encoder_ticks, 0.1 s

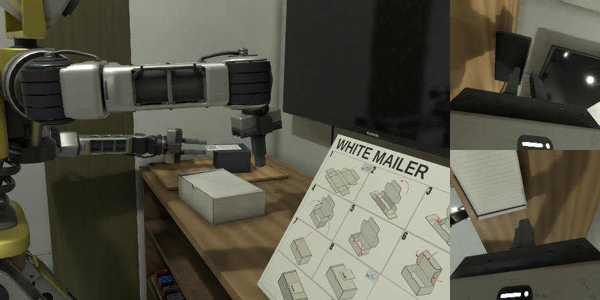R joints 93 26 -93 84 86 -85 -30, 523 -101 146, 14 0 -99, 99 -2 14, 0. L joints 13 44 -14 80 132 -17 1, 599 352 83, 94 -34 -8, 8 -3 100, 22. Torso joints 350. Base. Camera -70 -965 414, 49 85 -22, 87 -50 1
3106,2345,994,3009,3027,1084,1703,0,2195,2545,1886,2958,3555,1857,2062,22,350,0,0,2048

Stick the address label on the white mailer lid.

3106,2345,994,3009,3028,1084,1703,0,2228,2533,1866,2931,3544,1857,2067,22,350,0,0,2048
